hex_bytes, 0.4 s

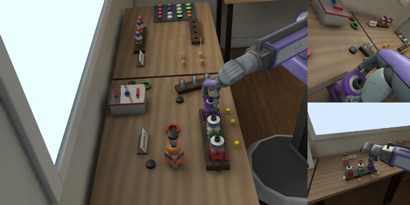R 158 952 1140, -2 100 -4, -50 2 87, 49, tips 15 13 123, 25 77 123, 5 78 122, -8 28 64, -17 31 56. Base. Camera 1071, -5 64 77, 100 9 0

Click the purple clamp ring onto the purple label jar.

8127FB7A88008008009FA7DA6DA88D81D8B683380189F837800800800800800800800800800
